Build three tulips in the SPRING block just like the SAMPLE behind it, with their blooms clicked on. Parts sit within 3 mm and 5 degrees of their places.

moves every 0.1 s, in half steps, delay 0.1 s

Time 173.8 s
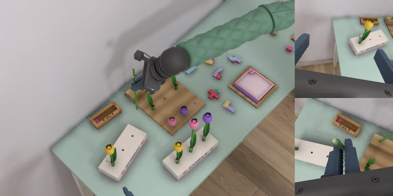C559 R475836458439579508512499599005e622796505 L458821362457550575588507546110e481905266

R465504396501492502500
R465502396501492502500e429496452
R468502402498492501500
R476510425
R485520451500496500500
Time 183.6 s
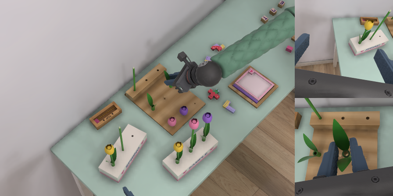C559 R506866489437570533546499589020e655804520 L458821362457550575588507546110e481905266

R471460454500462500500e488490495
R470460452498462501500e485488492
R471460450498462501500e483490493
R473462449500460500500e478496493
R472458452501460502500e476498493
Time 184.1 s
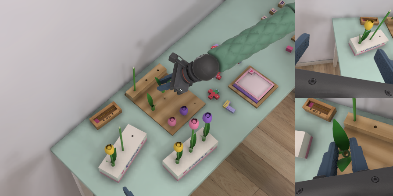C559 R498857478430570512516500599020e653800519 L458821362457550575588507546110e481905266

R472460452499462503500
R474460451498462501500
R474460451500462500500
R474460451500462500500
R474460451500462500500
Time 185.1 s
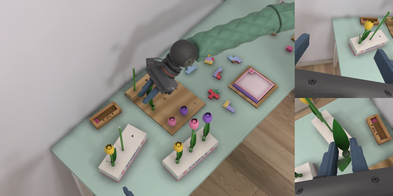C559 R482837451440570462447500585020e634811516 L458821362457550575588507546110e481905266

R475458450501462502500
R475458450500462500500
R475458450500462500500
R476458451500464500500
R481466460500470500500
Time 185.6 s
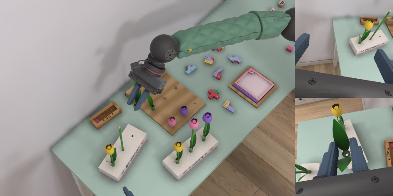C559 R476827440454570446423499564020e620815510 L458821362457550575588507546110e480905266

R488478470500478500500
R495490482499488503500
R500496491499494503500
R501498497
hold
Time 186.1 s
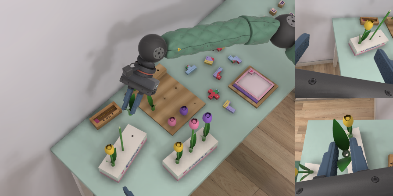C559 R473824434462570439415499552020e611818505 L458821362457550575588507546110e480905266

hold
hold
hold
R492498486e479500486
R480502472e464496476
R468504458
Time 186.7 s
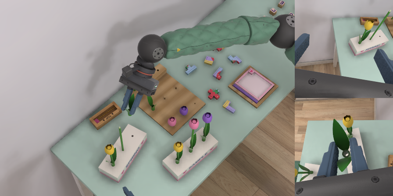C559 R471825432462570439415499553020e608816503 L458821362457550575588507546110e481905266

R465506455
R472506465
R483510477500500500500
R495510491
R501510497
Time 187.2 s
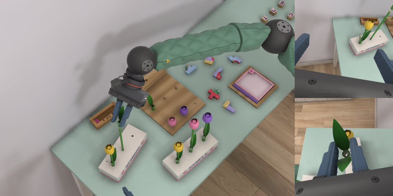C559 R464827424462570440415499552020e602816499 L458821362457550575588507546110e480905266

hold
hold
R504496498
hold
hold
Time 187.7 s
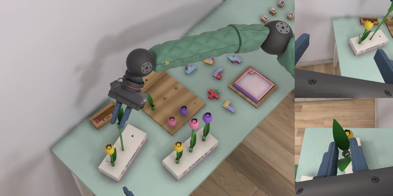C559 R464829424462570439415499552020e602817498 L458821362457550575588507546110e480905266

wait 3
R504500498
R504502498
R504504500
R503502501
R503502501
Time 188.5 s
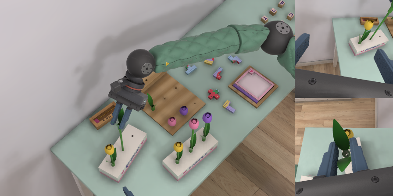C559 R464829424462570439415499552020e602818499 L458821362457550575588507546110e480905266

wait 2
R503496496
R503492496
R504492498
R504492500
hold
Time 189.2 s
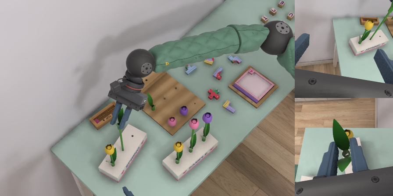C559 R464829424462570439415499552020e602818499 L458821362457550575588507546110e480905266

hold
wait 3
R504498500
R504500500
R504504500
R504504498
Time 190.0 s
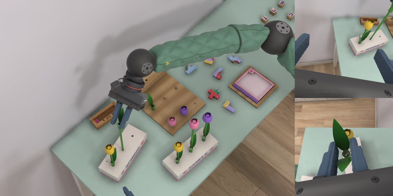C559 R464829424462570439415499552020e602818499 L458821362457550575588507546110e480905266

R502502499
hold
hold
hold
R504516500
R504538500
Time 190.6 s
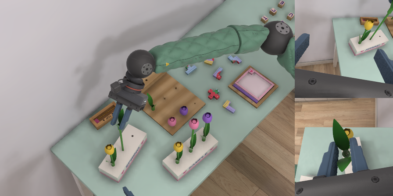C559 R464830424462570439415499552020e602818499 L458821362457550575588507546110e480905266

R503562501
R501572502
R501576502
R503576501
R502574499
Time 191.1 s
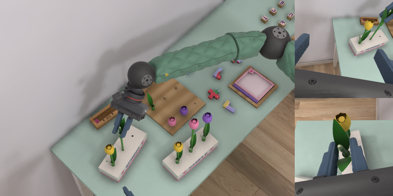C559 R464850424462570439415499552020e603830501 L458821362457550575588507546110e480905266

R503578501e492544498
R501574502
R501572502
R503562501
R503544501
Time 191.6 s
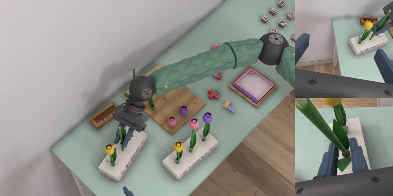C559 R463870425462570439415499552020e603840502 L458821362457550575588507546110e481905266

R503528501
R504518498
hold
hold
R502496499
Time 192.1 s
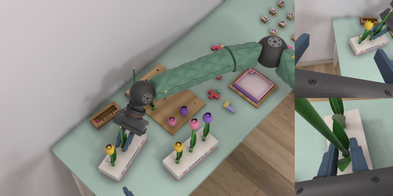C559 R464874425462570440415499552020e603843502 L458821362457550575588507546110e481905266

hold
hold
hold
hold
R503496501500500500516
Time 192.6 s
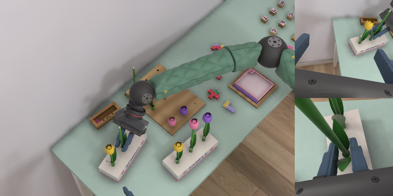C559 R463874425462570439415499552020e603843502 L458821362457550575588507546110e481905266

hold
hold
hold
R505492502
R511480512
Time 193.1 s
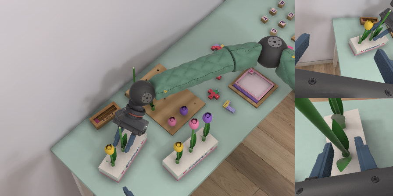C559 R464874425462570439415499552036e603842502 L458821362457550575588507546110e481905266

R520464528
R530446543
R543442552502504499503
R558452557502514499500
R570474551503522496507
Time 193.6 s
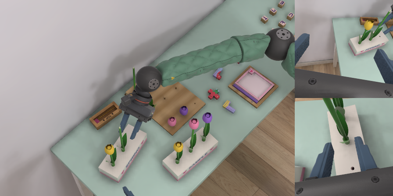C559 R472863436460571442417499556038e614836509 L458821362457550575588507546110e481905266

R580496539503530494500e582458543
R584510525505534493504
R585518516505536493500
R589516514503536494504
R592518512503536494500
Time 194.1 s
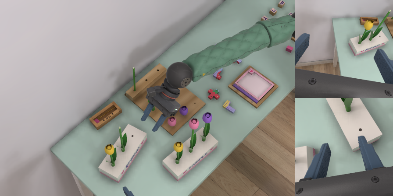C559 R491865443450575456435501576051e632825517 L458821362457550575588507546110e481905266

R593518516505536493504
R589518523505534493500
R585518536505534493500e563456507
R572518554503532494500e564470509
R556520563503530494500e555484509
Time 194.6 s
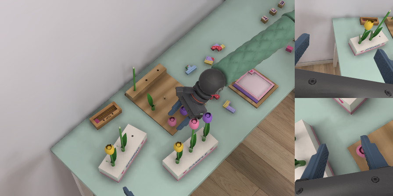C559 R515871451443579478464500593055e656808522 L458821362457550575588507546110e481905266

R534526555502522495500e528502506
R511526533503512496500
R498518513
R496510502500502500500
hold
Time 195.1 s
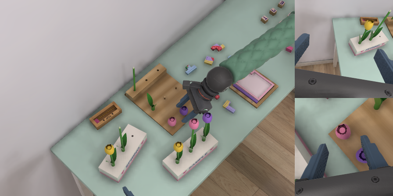C559 R518877459443581485475500597055e661809523 L458821362457550575588507546110e481905266

hold
hold
hold
R493512495
R482528492500500500492
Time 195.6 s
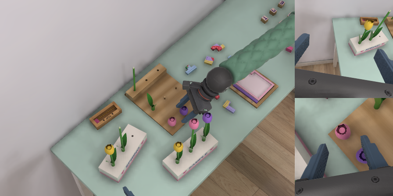C559 R517878459443581485475500597055e660810523 L458821362457550575588507546110e481905266

R470544491
R467550493501500502489e452530496
R470544491
R480530492
R488520495
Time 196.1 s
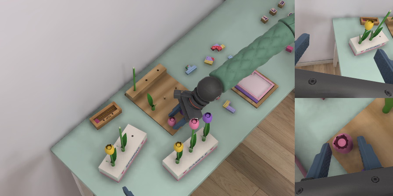C559 R510889457442580486475500597044e650816522 L458821362457550575588507546110e481905266

R494512497
R497504499
hold
hold
R502496499500500500479
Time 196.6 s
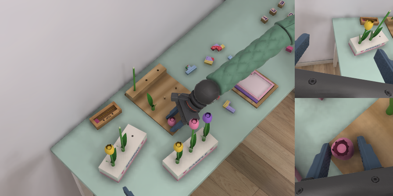C559 R508891457442580486475500597044e649817522 L458821362457550575588507546110e481905266

hold
hold
hold
hold
hold
R502478499
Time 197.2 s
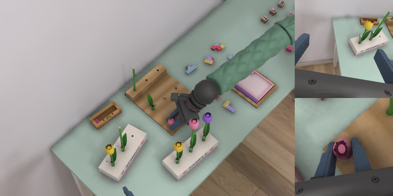C559 R508891456442580486475500597026e648817522 L458821362457550575588507546110e481905266

R498458496
R489436488500498500500e483468489
R475422479500494500500
R459412470500492500500
R451414463500490500500
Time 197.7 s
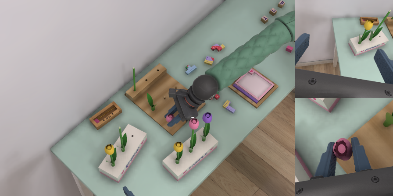C559 R504878454443581484473500596026e645809519 L458821362457550575588507546110e481905266

R445412461501488502500
R446414458501488502500e438474469
R446412458500488500500e437474468
R444412459500490500500e436478466
R444414459499490503500e436486466
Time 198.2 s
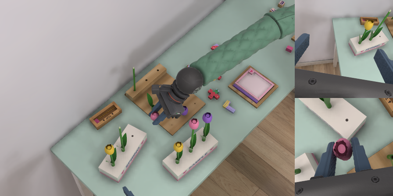C559 R489856443445581479463499593026e631801512 L458821362457550575588507546110e481905266

R446416459501490502500
R447414460501490502500
R450416461500490500500
R461436469498492501500
R470454478499494503500
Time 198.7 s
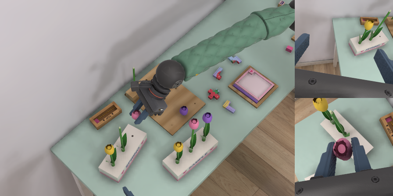C559 R475835433447581474455499589026e617796503 L458821362457550575588507546110e480905266

R482474487501496502500
R492488493
hold
hold
R504496498
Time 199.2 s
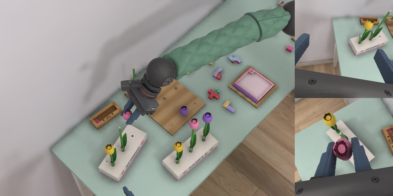C559 R471831431447580473453499588026e614795501 L458821362457550575588507546110e480905266

hold
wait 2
R491500491
R479502482
R473504476
R475502479
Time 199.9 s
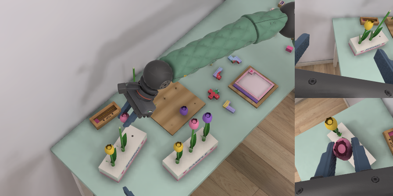C559 R467832428447580473453499588026e610796498 L458821362457550575588507546110e480905266

R483500484
R490500490500500500492
R498500496
R502502499
R503502501
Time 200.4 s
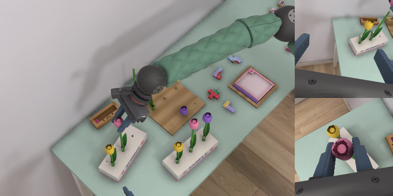C559 R464833426448581473453499588029e607796496 L458821362457550575588507546110e480905266

R502504499
R504504498
R504504498
R503504501
R503506501
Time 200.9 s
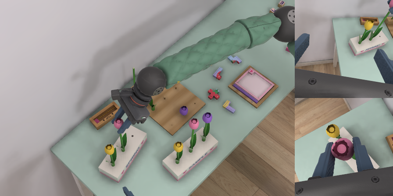C559 R464835425448581473453499588030e607797496 L458821362457550575588507546110e480905266

hold
hold
R504498498
hold
hold
hold
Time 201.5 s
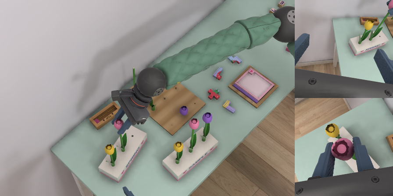C559 R464836425447581473453499588031e607797496 L458821362457550575588507546110e480905266

R503504501
R502510504
R500516504
R499522503500500500500
R498524501
R498528501
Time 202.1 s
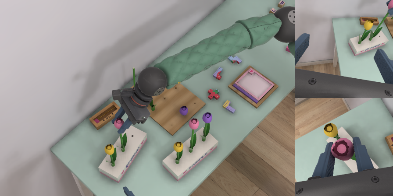C559 R464836426446580473453498588031e607799497 L458821362457550575588507546110e481905266

R497528499
hold
hold
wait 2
R498518496e486504491
R498510496
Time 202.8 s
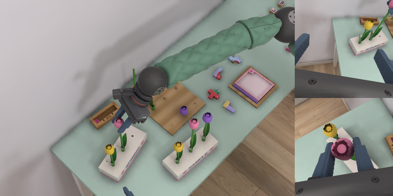C559 R464836427446579472453499588031e607799497 L458821362457550575588507546110e481905266

R500504496
R503500496502500499517
R504498498
hold
R504498498500500500500
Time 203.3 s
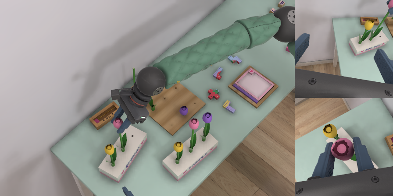C559 R463836426447580473453499588041e607797496 L458821362457550575588507546110e481905266

R506492499
R515478503
R526462511
R541442526
R551434541500504500500
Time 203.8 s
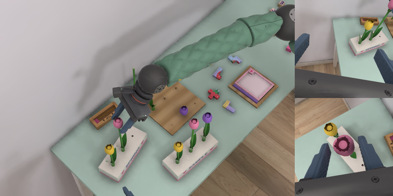C559 R466832428447580473453499588048e611795498 L458821362457550575588507546110e480905266

R550460568500514500500
R538502593500522500497
R529532605498524501500
R525538607498526501500e545512528
R525540607500526500500
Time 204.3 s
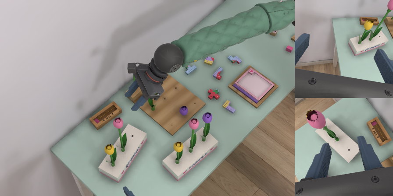C559 R476829449443580480467499594045e627793507 L458821362457550575588507546110e481905266

R528538608501526502500
R526538604501524502500
R525540607500526500500
R526542608500526500500
R524538600501522502500
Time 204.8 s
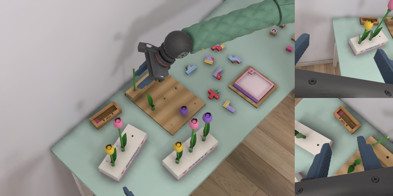C559 R482840478440580494490500599045e639797514 L458821362457550575588507546110e481905266

R514538577501516502500
R501534549500512500500e493520504
R494528523e484516500
R494514506e483512498
R498506501
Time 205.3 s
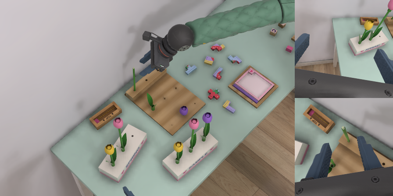C559 R483849493439579501501500600045e641800515 L458821362457550575588507546110e481905266

hold
hold
hold
R495514498500500500496
R486532499500500500488
